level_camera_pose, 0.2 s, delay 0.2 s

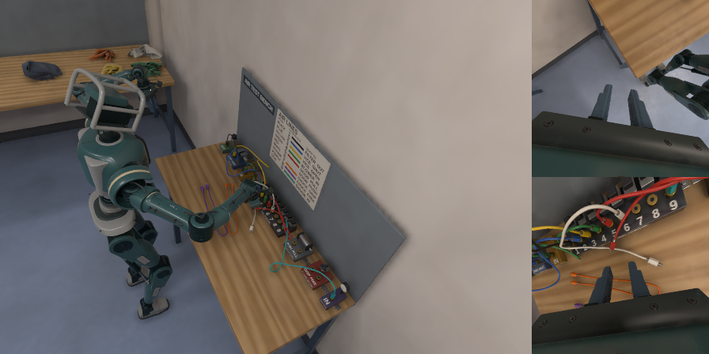R 97 1180 1003, 20 90 38, 36 29 -89, 27. L -482 1060 1515, 27 96 -9, -28 -1 -96, 27. Base. Camera 1344, 9 70 71, 99 -13 0
R524795501520590538536529411027 L380765629527596491472499404027 B500500500

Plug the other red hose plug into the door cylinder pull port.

R532806507489582556511557418027 L380765629528596491472499404027
